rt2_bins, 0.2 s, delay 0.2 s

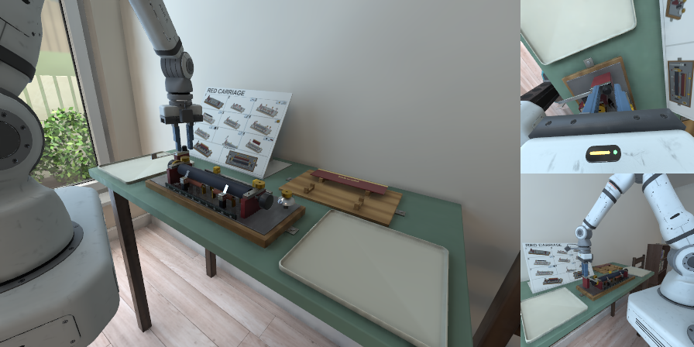R 408 306 106, 0 -1 -100, 100 5 0, 26. Base. Camera 179 -402 307, 55 75 -37, 81 -58 4

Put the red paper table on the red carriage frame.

0 134 123 138 128 128 129 195 128 128 128
